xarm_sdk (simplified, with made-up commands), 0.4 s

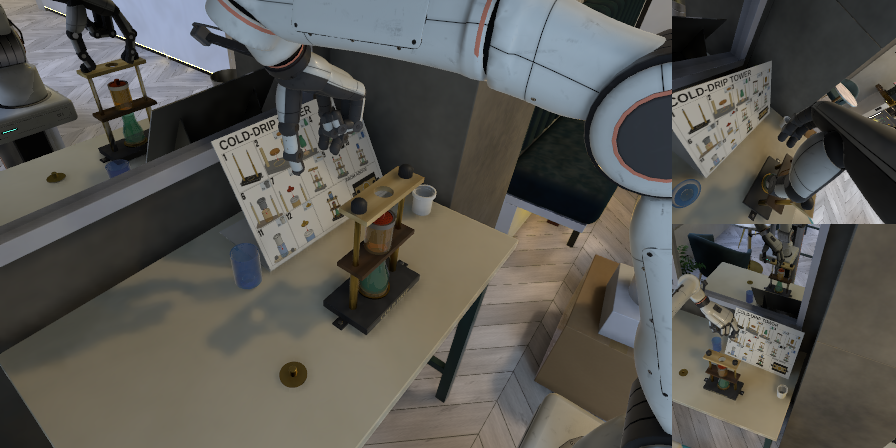R 661 -78 318, -2 0 -100, 11 -99 0, 68, tips 22 22 177, 34 111 178, 9 111 178, -14 57 94, -30 55 85. Base. Camera 221 393 689, 49 -60 -64, -76 -65 2
arm.set_servo_cartesian([661.4, -77.9, 317.6, -179.8, 1.0, 6.2])
arm.set_gripper_position(425)
arm.move_thumb(21.5, 21.6, 176.6)
arm.move_index(33.8, 111.4, 178.2)
arm.move_middle(8.5, 110.8, 178.1)
arm.move_ring(-13.7, 57.4, 93.9)
arm.move_little(-29.9, 55.4, 84.8)
base.move(0.0, 0.0, 0.0)

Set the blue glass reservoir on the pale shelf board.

arm.set_servo_cartesian([690.1, -46.9, 283.0, -180.1, 0.1, 24.0])
arm.move_thumb(21.6, 21.7, 176.7)
arm.move_middle(8.6, 110.2, 178.1)
arm.move_ring(-13.8, 57.6, 94.0)
arm.move_little(-30.4, 55.5, 84.1)
base.move(-0.1, 0.0, 0.0)
